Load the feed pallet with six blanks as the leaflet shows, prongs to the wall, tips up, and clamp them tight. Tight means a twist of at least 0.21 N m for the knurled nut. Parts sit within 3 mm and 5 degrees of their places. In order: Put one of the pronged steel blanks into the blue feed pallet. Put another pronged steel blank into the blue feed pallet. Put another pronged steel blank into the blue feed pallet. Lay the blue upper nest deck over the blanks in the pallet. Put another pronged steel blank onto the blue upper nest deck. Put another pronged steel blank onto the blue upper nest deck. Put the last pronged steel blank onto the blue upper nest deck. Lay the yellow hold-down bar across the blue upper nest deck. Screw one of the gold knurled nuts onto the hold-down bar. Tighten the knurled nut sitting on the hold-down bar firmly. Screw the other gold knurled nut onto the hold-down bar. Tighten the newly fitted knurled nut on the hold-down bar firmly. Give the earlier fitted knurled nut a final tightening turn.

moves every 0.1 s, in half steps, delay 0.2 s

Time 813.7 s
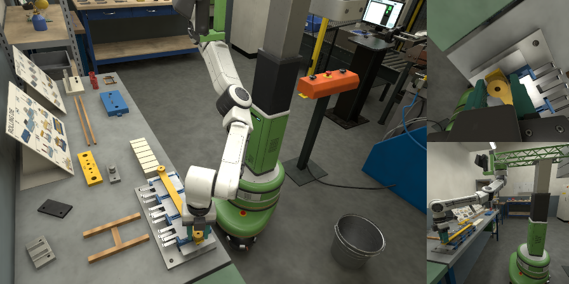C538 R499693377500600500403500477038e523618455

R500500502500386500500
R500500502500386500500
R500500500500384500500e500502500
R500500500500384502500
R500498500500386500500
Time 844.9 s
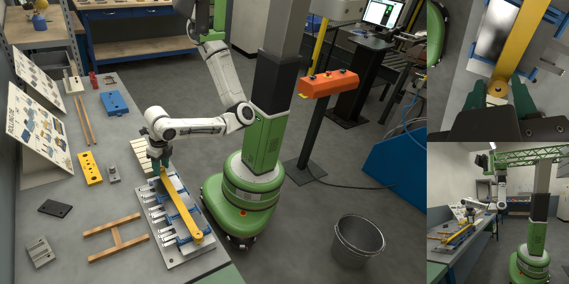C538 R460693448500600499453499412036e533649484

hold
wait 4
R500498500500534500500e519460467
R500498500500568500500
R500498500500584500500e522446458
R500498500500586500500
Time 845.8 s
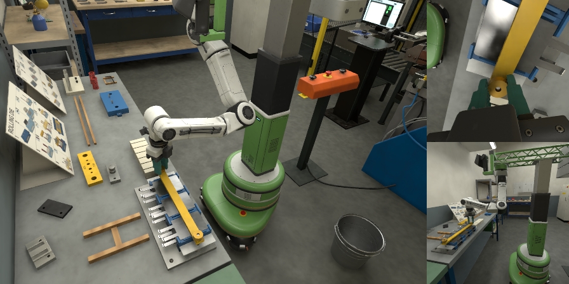C538 R460693448500600499445500416029e535647482

R500498500500586500500
R500498500500582500500
R500498502500570498500e506462473
R500498502500556498500
R500498500500538500500
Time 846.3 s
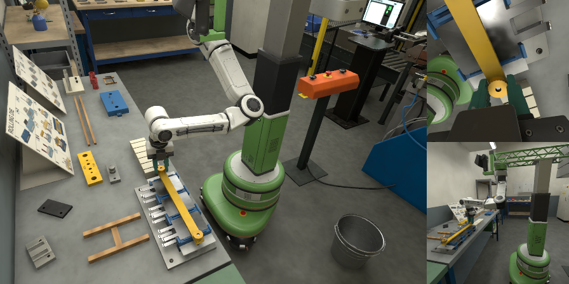C538 R460693448500600500403499477029e539635473

R500498500500526500500
R500498500500520500500
R500498500500518500500
R500498500498516500500
R500498500498516500500
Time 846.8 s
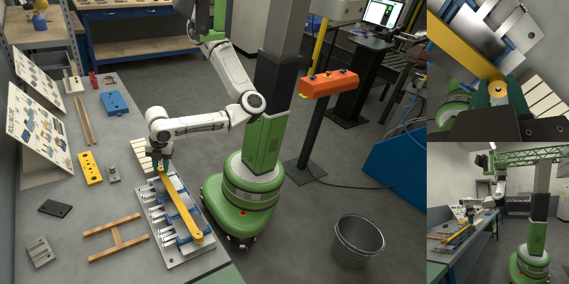C538 R460693448500600500401500511029e540630470

R500498500500518500500
R500498500500518498500e498500500
R500498500500518498500
R500498500500518500500
R500498500500518500500
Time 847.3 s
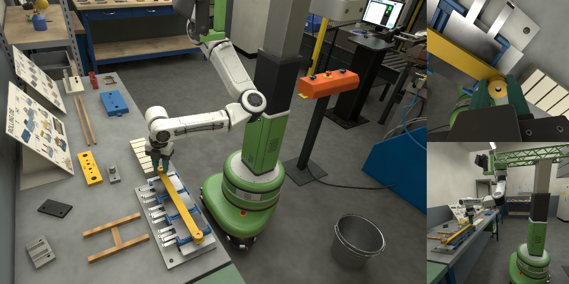C538 R460693448500600500404500526029e540629469

R500498500500518500500
R500498500500518500500
R500498500500518500500
R500498500500518500500
R500498500500518500500
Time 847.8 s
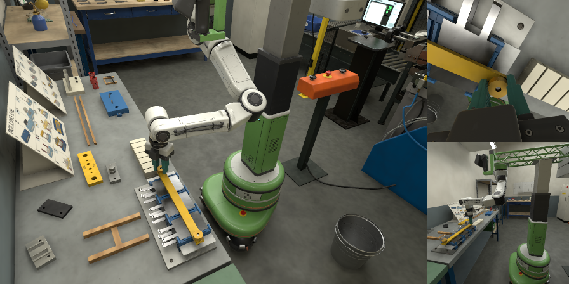C538 R460693448500600500409500541029e540628468

R500498500500518500500
R500498500500518500500
R500500500500500500500
hold
hold
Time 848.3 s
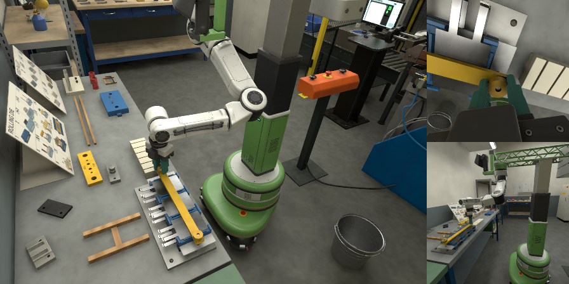C538 R460693448500600500416500554029e540626467

hold
hold
R500500500500502500500
R500500500500514500500
R500500500500528500500
R500500500500536500500
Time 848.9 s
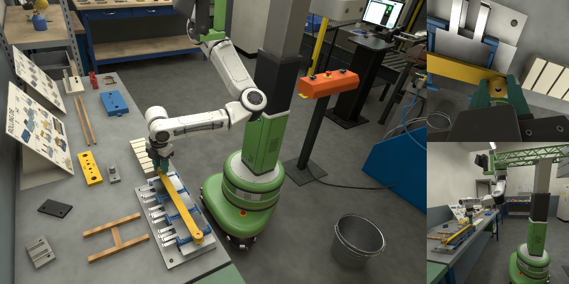C538 R460693448500600500415500553029e540626468

R500500500500534500500
R500500500500522500500
R500500500500510500500
hold
hold
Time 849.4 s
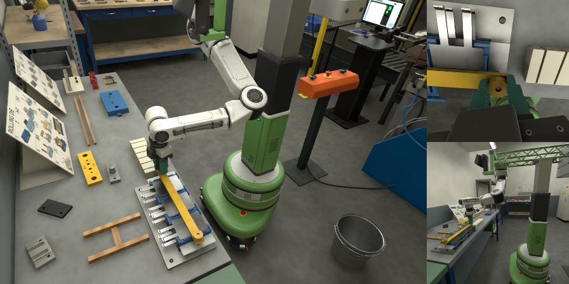C538 R459693448500600500430500571029e540624466

R500500500500502500514
hold
hold
hold
hold
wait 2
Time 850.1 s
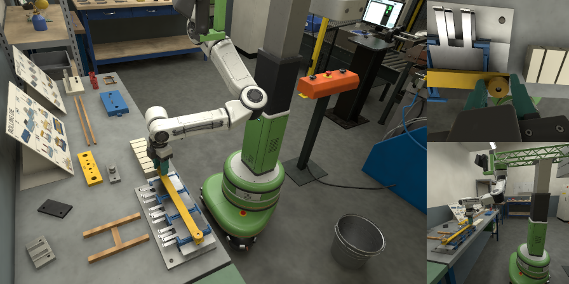C538 R460694448500600500430500572042e540624466

hold
R500474500500500500523
R502448502
R511424506e517460489
R524412513e528450494
R548420525
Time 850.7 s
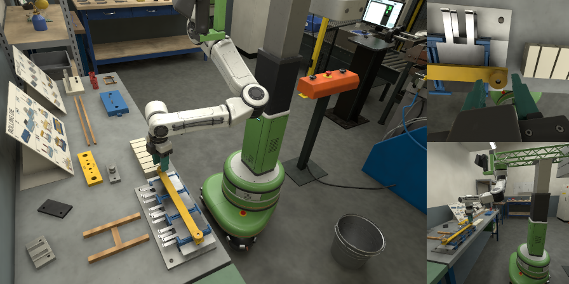C538 R460686449500600500431500572043e540621465

R566438535
R562458534
R547472527
R526488514
R509496506
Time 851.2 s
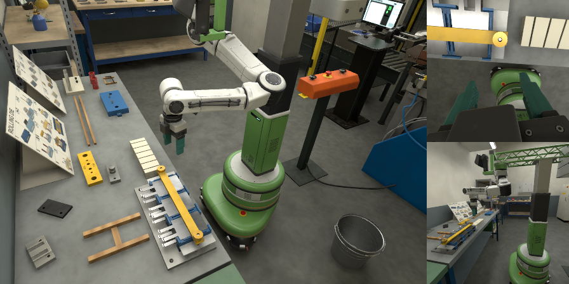C538 R473670456500600500431500572066e553611470

hold
hold
hold
hold
hold
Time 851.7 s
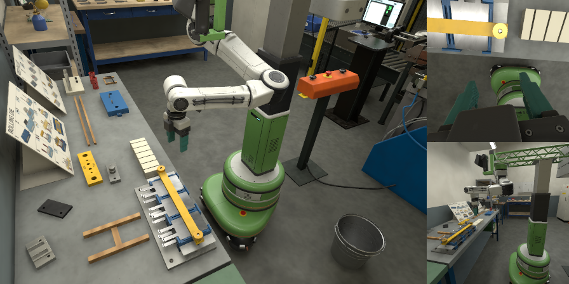C538 R475669457500600500431500572066e556610472

hold
hold
hold
hold
hold
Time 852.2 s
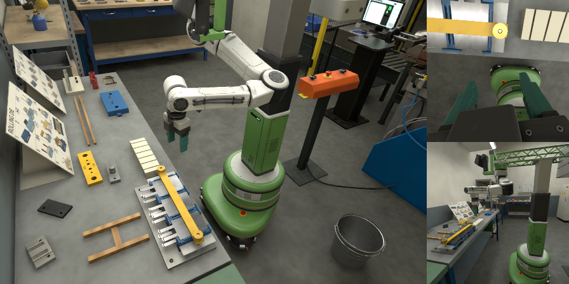C538 R475669457500600500431500572066e556610472

done
